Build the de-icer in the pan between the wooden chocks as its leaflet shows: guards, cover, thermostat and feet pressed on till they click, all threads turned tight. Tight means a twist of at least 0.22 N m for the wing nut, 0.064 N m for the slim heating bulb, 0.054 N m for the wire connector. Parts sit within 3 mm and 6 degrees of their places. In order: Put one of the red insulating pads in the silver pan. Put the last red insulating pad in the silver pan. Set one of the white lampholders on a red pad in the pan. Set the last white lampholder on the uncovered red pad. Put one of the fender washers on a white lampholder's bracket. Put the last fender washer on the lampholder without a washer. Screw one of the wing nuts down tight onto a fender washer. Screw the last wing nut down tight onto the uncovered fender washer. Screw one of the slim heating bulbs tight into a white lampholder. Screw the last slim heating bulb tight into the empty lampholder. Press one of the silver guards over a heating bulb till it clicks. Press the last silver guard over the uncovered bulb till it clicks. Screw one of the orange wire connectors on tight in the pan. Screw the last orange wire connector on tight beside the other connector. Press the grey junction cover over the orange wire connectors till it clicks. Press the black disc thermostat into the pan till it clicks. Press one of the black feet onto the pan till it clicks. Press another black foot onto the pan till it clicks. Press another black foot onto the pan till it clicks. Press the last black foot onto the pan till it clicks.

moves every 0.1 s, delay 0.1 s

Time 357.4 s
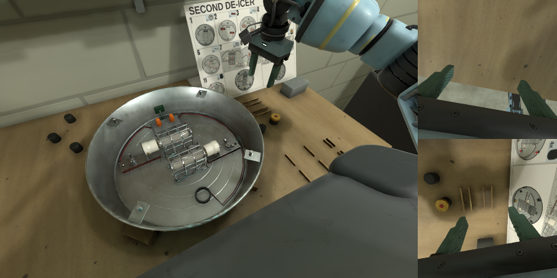C551 R547583377500600500442500582070e599542321 L382570237500600501590500543110e372526161 E474552

R557511523500504500500
R557510523500504500500e515498491
R552512521500503499500
R543513518500502499500
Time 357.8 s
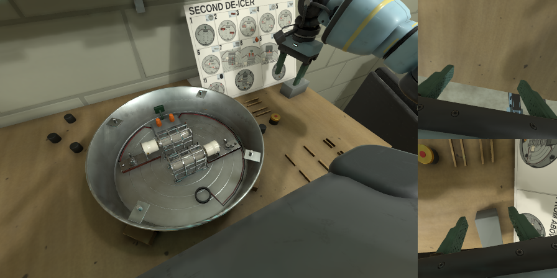C551 R570587385499600499447500585070e605543318 L382570237500600501590500543110e372526161 E474552

R529512512
R512505505
R502501501
hold
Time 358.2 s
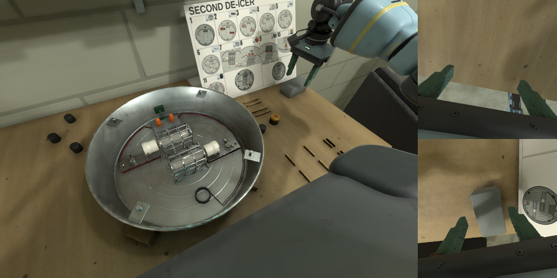C551 R580591389500600499447501585070e606543317 L382570237500600500590500543110e372526161 E474552

hold
hold
R498510501501501500500
R498520502501502500500
R499521502
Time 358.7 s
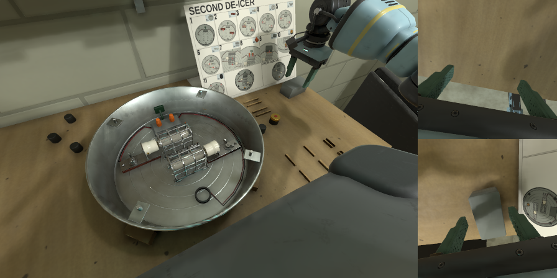C551 R580594390500600500448500586070e606544317 L382570237500600500590500543110e372525161 E474552

R499517501
R500512500
R500508500
R500504500
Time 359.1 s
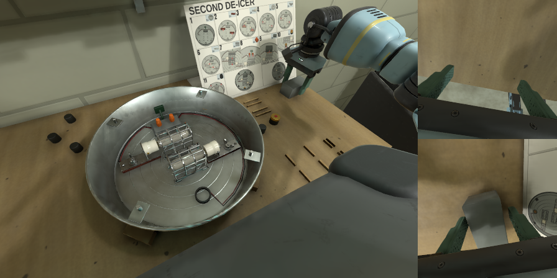C551 R579601390500600500449500586070e606547317 L382570237500600500590500543110e372525161 E474552

R500501500500500500460
R500500500500500500460
R500500500500500500460
R500500500500500500460
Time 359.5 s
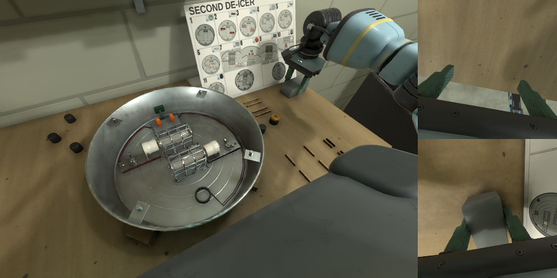C551 R579602390500600500449500586051e606547317 L382570237500600500590500543110e372525161 E474552

R500500500500500500490
R500500500500500500490
R500500500500500500490
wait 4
R492487488
R484475475
R476472465500501500500
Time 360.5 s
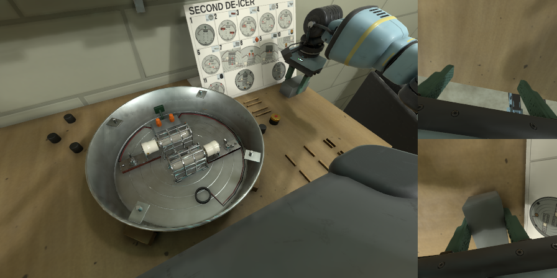C551 R576596385500600501449500586051e609546315 L382570237500600500590500543110e372525161 E474552

R469476459
R465478458
R463478459
R460477460e499492501
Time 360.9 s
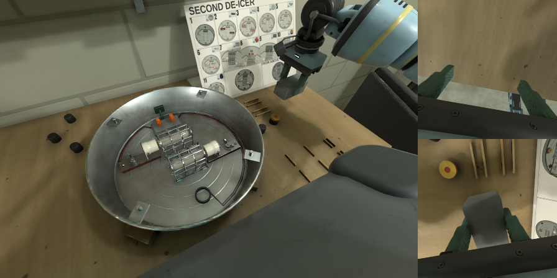C551 R563587369500600501450500586051e613544312 L382570237500600500590500543110e372525161 E474552

R458477462499501501500
R456478466
R453479469
R450484471
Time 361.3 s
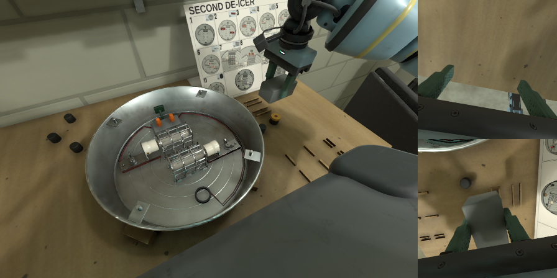C551 R542576352500600500451500587051e607540316 L382569237500600500590500543110e372525161 E474552

R447490474500501500500
R445495478e459493520
R443498482e456487518
R442500486e452486516
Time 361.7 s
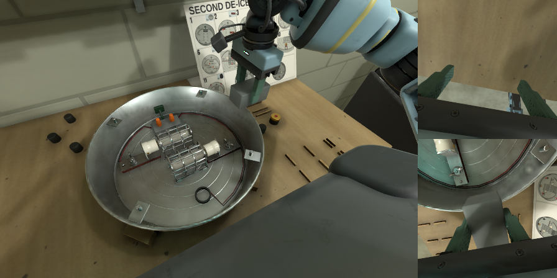C551 R521573343501600501451500587051e595539323 L382569237500600500590500543110e372525161 E474552

R442501490499501501500e450490513
R442504495
R441508499
R442514502
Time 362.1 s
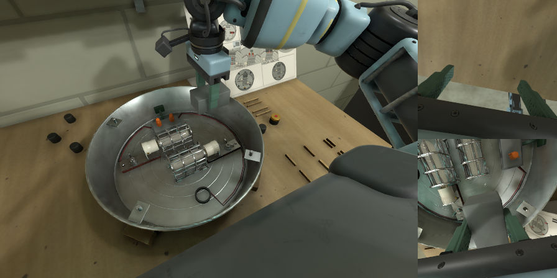C551 R492575340500600499452501588051e567534330 L382569237500600500590500543110e372525161 E474552

R444516505
R448524507501501500500
R455531508
R469535507
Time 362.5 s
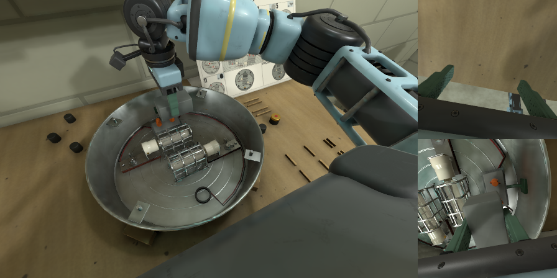C551 R471583342501600500453501588051e549537329 L382569237500600500590500543110e372525161 E474552

R482532505
R493520503
R499507501
hold
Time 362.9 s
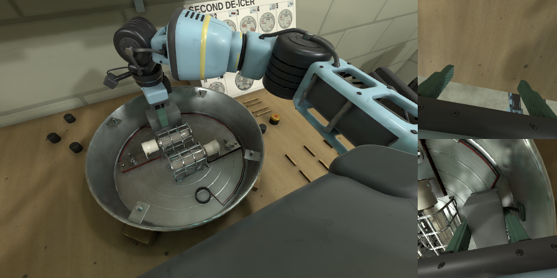C551 R464594343500600500453500588051e539543327 L382569237500600500590500543110e372525161 E474552

hold
R501503501499500500500
R500506502
R500506501
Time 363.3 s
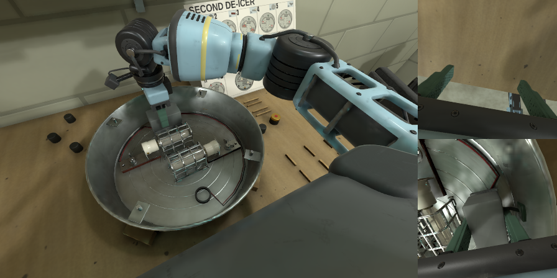C551 R464595343500600499453501588051e539543327 L382569237500600500590500543110e372525161 E474552

R500504500
R500503500
R500504500
R500504500
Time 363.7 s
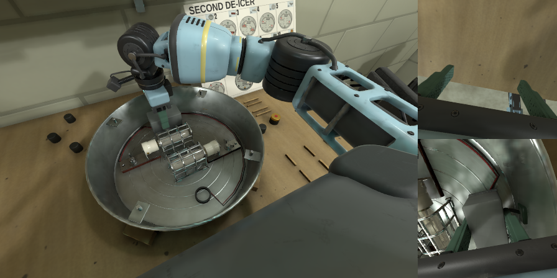C551 R464597344500600499453501588051e539544327 L382569237500600501590500543110e372525161 E474552

hold
hold
R500505500
R501508501
R501511501
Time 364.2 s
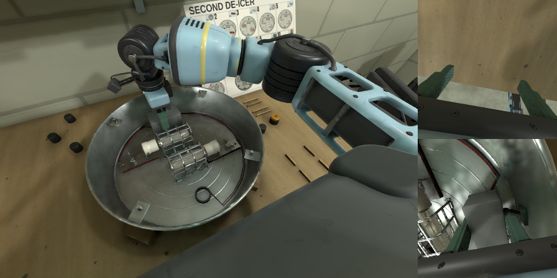C551 R464598344500600500453500588051e539545327 L382569237500600501590500543110e372525161 E474552

R501514501
hold
R501513501
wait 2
R501509501
R501504501
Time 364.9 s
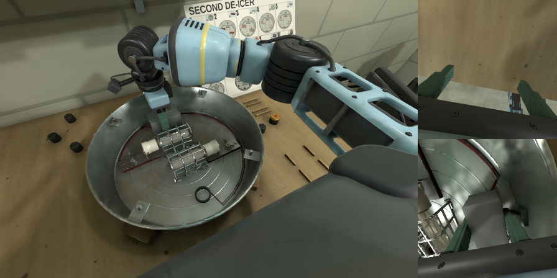C551 R464598344500600500453500588051e539545327 L382570237500600501590500543110e372525162 E474552

R501500501
R501497501
hold
R501496501
hold
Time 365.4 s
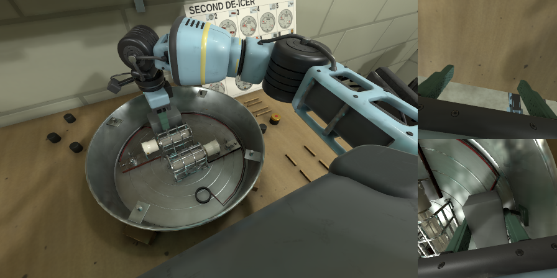C551 R464598343500600500453500588051e539545327 L382569237500600500590500543110e372525161 E474552

hold
R501497501499500500511
hold
hold
hold
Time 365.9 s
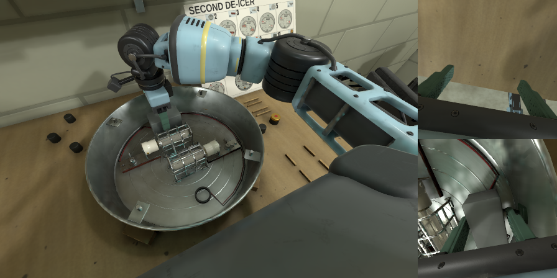C551 R464597344500600499453501588062e539544327 L382569237500600501590500543110e372525161 E474552

R500489500
R500470499
R506460500500499500486
R516462500
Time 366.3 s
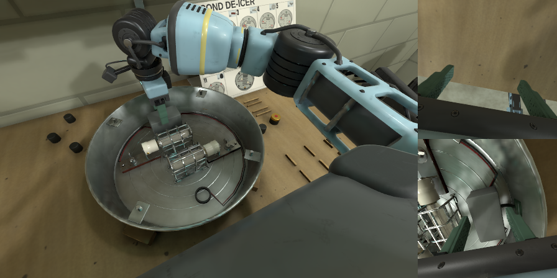C551 R465586344500600499453501588058e540539327 L382569237500600501590500543110e372525161 E474552

R531471502500498500500
R547483504500497500500
R557492505500496500500
R560495504500496500500e557497502
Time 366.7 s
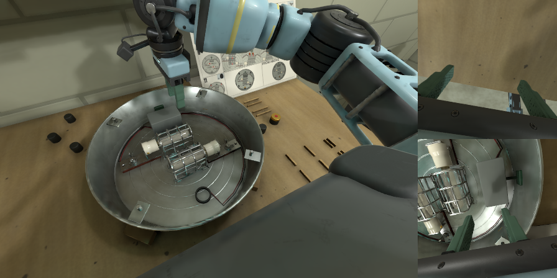C551 R484577345500600500449500586048e558536330 L382569237500600501590500543110e372525161 E474552

R560497504500496500500
R560499504500495500500
R560502504500495499500
R560502504500496499500
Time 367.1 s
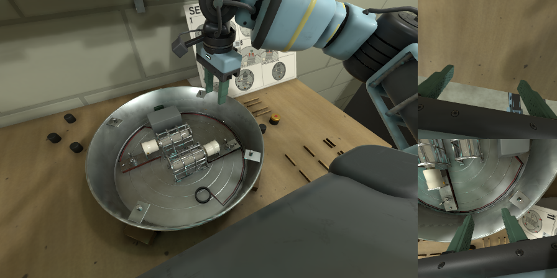C551 R507577347499600500444499583048e578536328 L382570237500600501590500543110e372526161 E474552

R559506504499496499500
R557512504499496499500
R555519504500496500500
R554524504500496500500
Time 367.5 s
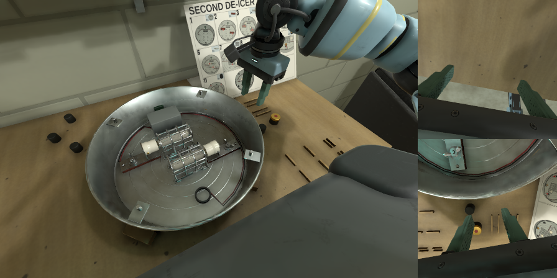C551 R533580348500600500439500579048e600539320 L382570237500600501590500543110e372526161 E474552

R547525504500497499500
R537524503500498499500
R524519501
R511509501
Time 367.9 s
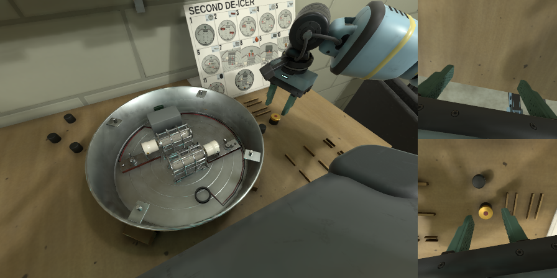C551 R552591349500600500436500576048e616543310 L382569237500600501590500543110e372526161 E474552

hold
hold
hold
R499510500
R498520500501500500500e500501500
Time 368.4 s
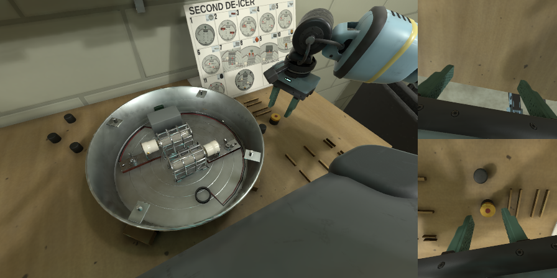C551 R553593350500600500436500576048e618544308 L382570237500600501590500543110e372525161 E474552

R499521501
R500516501
R500512500
R500508500
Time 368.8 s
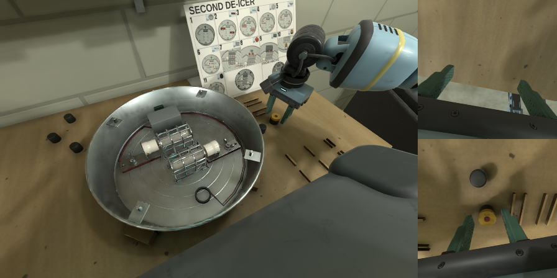C551 R553600350500600501435500576048e618544308 L382569237500600500590500543110e372525161 E474552

hold
R500501500500500500460
R500501500500500500460
R500501500500500500460
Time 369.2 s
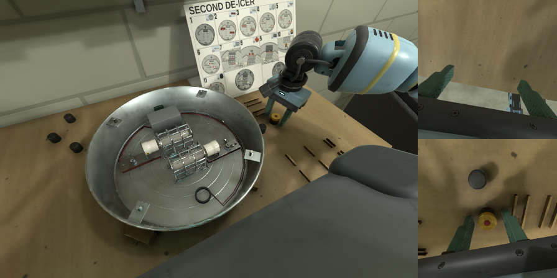C551 R553603350500600501435500576038e618545308 L382569237500600500590500543110e372525161 E474552

R500500500500500500469
hold
hold
R492481491500498500500
R484462482500497500500
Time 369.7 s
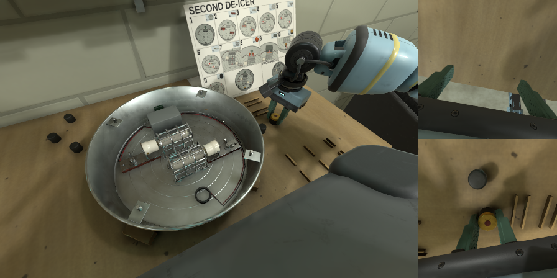C551 R553603350500600501435500576029e618545308 L382569237500600500590500543110e372525161 E474552

R477454475500494500500
R472455469499492500500
R469457466499491500500
R466462463499490500500e476483517
